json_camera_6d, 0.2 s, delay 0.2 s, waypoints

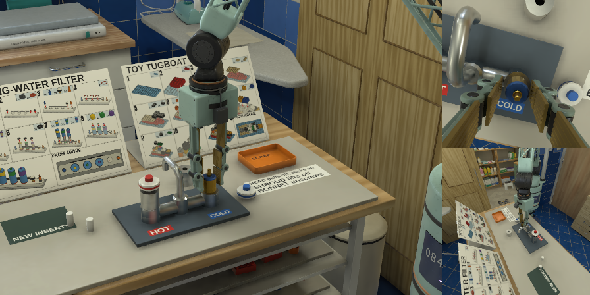R -32 74 1623, -1 90 44, 81 -25 52, 46. Camera 886, 1 -90 -44
{"arm": {"position": [-0.032, 0.074, 1.623], "rotation": [-0.580, -0.365, 0.729, 0.815, -0.252, 0.522], "gripper": 0.046}}

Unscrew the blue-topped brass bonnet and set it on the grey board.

{"arm": {"position": [-0.032, 0.075, 1.623], "rotation": [0.052, -0.442, 0.895, 0.999, 0.030, -0.043], "gripper": 0.046}}
